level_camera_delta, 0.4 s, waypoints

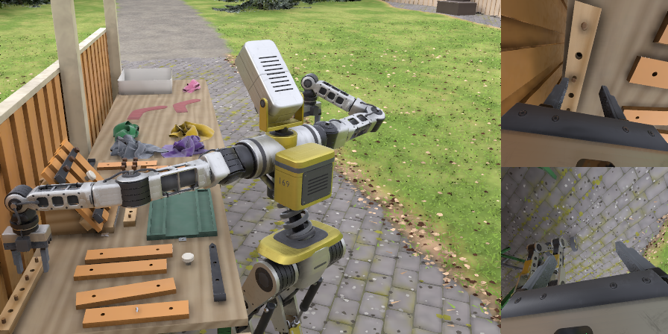R 242 616 1959, -1 100 0, 75 0 66, 110. L -592 758 1142, 0 100 0, 99 0 11, 58. Base. Camera 818, 0 37 93, 100 -1 0

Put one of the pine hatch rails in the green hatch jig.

R500500500 L474504541 B500500500
